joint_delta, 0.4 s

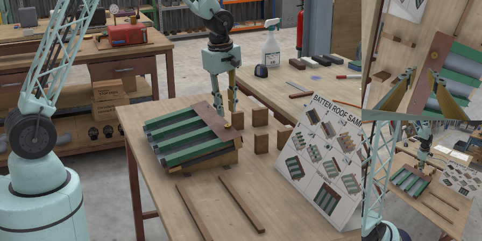R joints 36 26 111 5 37 84, 617 -403 170, 11 -2 -99, -83 55 -10, 38. Torso joints 34. Base. Camera -902 -1069 816, 80 46 -38, 47 -88 -6

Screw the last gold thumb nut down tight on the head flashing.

R482519463505537351500 B500500500
